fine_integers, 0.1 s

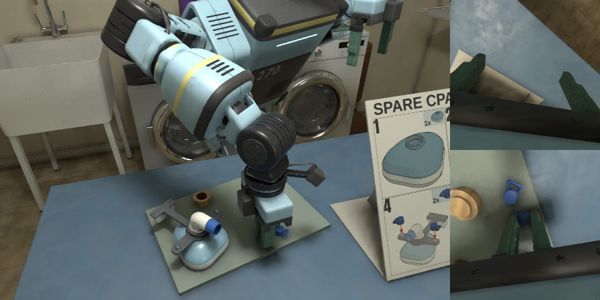R 523 -452 27, 0 1 -100, 94 -33 0, 18. L 429 -49 257, 0 0 -100, 0 100 0, 110. Camera 820 -745 495, -68 49 -55, 61 79 -4
52328,-45164,2688,-25578,-18121,-84,1791,42918,-4883,25657,-27,31402,-13,11000

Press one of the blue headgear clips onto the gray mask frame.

52329,-45164,3488,-25814,-17785,-85,34,42918,-4881,25657,-26,31402,-13,11000
